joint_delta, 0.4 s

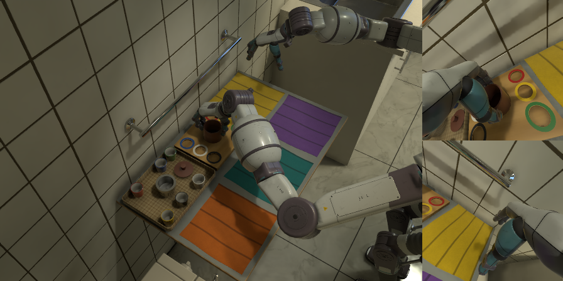R joints 85 37 -52 99 -141 84 -134, 833 -160 167, 0 0 -100, 100 0 0, 119, tips 21 -14 152, 30 130 154, 6 130 155. L joints 79 35 -51 89 33 -75 43, 876 194 70, 1 0 -100, -100 -5 -1, 66, tips 21 -11 153, 30 -99 155, 6 -97 155. Torso joints 445. Base. Camera 310 1066 1278, 35 -52 -78, -85 -52 -2

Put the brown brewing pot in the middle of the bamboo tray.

L499501501502500500500504t500502500i500498500m500498500 B500500500
